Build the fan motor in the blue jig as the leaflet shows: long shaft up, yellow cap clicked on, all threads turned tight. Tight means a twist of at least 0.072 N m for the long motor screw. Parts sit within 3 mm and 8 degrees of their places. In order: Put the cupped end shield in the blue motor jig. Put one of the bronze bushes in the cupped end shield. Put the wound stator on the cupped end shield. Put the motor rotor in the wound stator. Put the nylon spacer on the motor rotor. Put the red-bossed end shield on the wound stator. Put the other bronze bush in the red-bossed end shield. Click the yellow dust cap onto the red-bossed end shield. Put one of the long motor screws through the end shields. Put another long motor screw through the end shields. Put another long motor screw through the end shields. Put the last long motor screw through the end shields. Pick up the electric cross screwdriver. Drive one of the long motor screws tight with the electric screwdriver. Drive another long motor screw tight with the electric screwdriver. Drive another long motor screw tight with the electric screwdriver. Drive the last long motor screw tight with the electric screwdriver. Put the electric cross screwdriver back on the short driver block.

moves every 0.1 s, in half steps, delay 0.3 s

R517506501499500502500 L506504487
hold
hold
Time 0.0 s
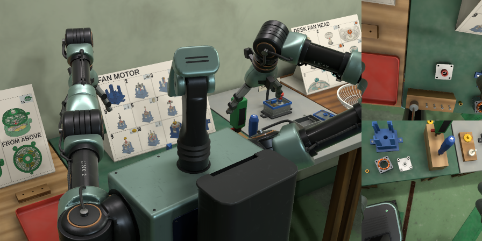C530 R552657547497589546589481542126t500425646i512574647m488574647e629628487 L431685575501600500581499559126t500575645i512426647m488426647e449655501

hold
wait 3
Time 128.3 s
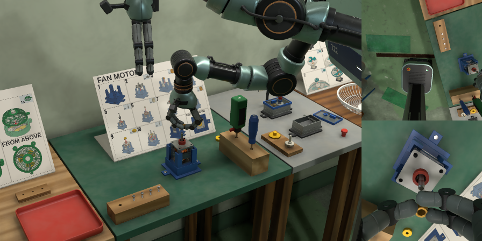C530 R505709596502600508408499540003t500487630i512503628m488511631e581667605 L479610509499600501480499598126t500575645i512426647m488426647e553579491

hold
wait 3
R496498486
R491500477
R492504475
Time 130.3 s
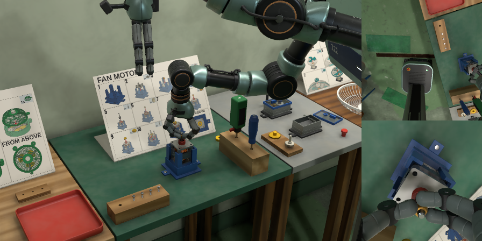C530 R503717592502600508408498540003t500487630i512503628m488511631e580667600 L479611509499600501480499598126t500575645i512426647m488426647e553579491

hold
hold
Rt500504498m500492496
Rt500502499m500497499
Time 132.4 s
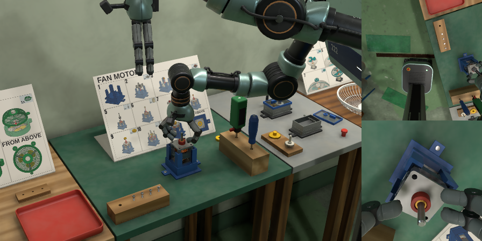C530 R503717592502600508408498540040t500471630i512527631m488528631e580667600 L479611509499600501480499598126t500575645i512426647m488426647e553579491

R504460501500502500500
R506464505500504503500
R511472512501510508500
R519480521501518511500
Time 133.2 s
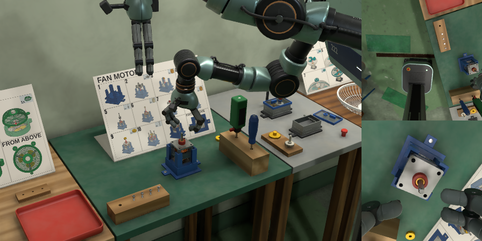C530 R505707596495599509414491551040t500471630i512527631m488528631e585668607 L478611509499600501480499598126t500575645i512426647m488426647e553579491

R525498542495536512500
R523500541494536510500
R523502541495536509500
R522504539494536508500
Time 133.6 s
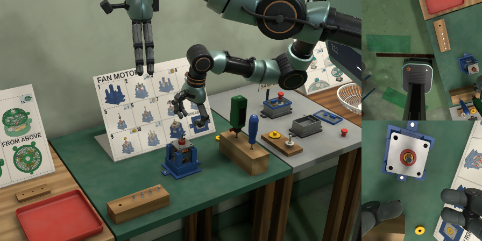C530 R510706605487599510431484570040t500471630i512527631m488528631e593665621 L479611509499600501480499598126t500575645i512426647m488426647e553579491

R522506539492536506500
R522510539493536505500
R523512538493536502500
R523514538493536502500
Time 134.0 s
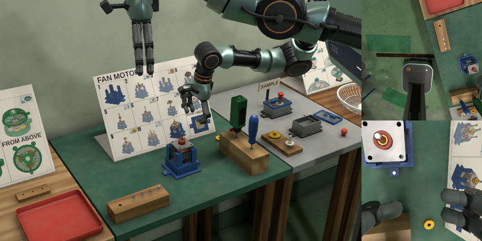C530 R514708614484598509453484587040t500471630i512527631m488528631e599659635 L479611509499600501480499598126t500575645i512426647m488426647e553579491

R523516538493538502500
R523516535492538501500
R523518535491538498500
R524520533491536498500
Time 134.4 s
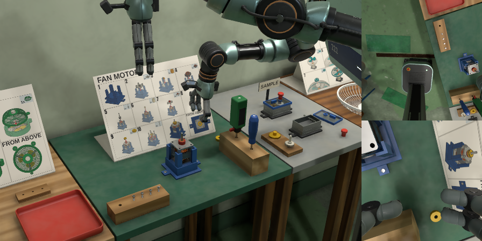C530 R519712623485598508481489598040t500471630i512527631m488528631e603651645 L479611509499600501480499598126t500575645i512426647m488426647e553579491

R525524532491536498500
R525524529493536496500
R528526526494536495500
R531528526494536495500
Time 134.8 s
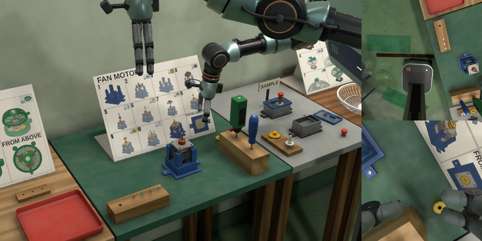C530 R523716629488599506504495600040t500471630i512527631m488528631e605644652 L479611509499600501480499598126t500575645i512426647m488426647e553579491

R532532524494536495500
R533534523495536493500
R535538517494536492500
R537538515495534493500
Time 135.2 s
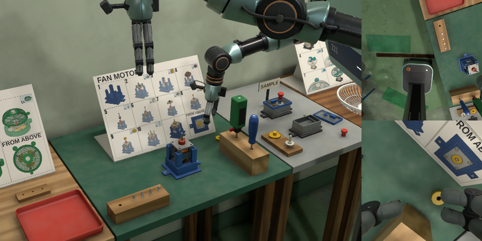C530 R529723635493600503530499595040t500471630i512527631m488528631e607641654 L479611509499600501480499598126t500575645i512426647m488426647e553579491

R532536512497528495500
R528534508497520495500
R519532503498512496500
R508526499
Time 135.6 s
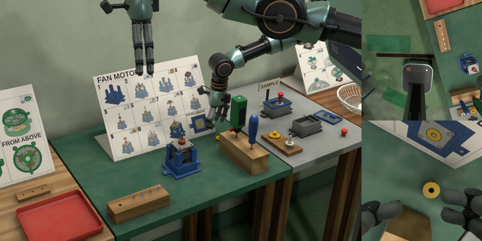C530 R536731638499600501552500585040t500471630i512527631m488528631e609642653 L479611509499600501480499598126t500575645i512426647m488426647e553579491

R503514497
R501502498
hold
R503498500
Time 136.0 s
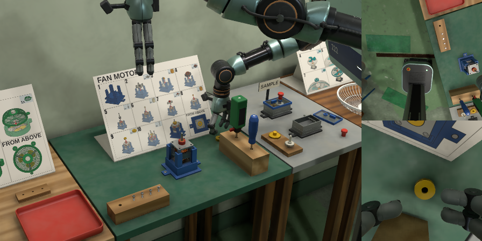C530 R538737639501600500557500582040t500471630i512527631m488528631e610646650 L479611509499600501480499598126t500575645i512426647m488426647e553579491

R503500500
R503508500
R504520501
R504530501
R506536502
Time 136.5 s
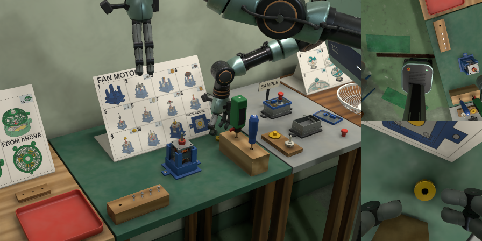C530 R538737639500600500557500582040t500471630i512527631m488528631e610647649 L479611509499600501480499598126t500575645i512426647m488426647e553579491

R504530501
R503522500
R501510498
hold
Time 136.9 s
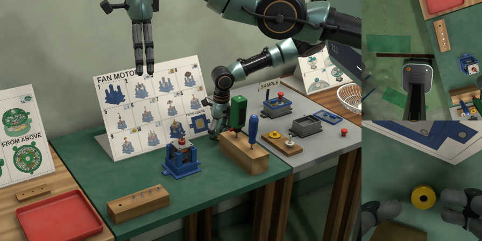C530 R539744639501600500557500582040t500471630i512527631m488528631e610651645 L479611509499600501480499598126t500575645i512426647m488426647e553579491

hold
Rt500506500i500496500m500495500
Ri500495500
Ri500495500m500495500
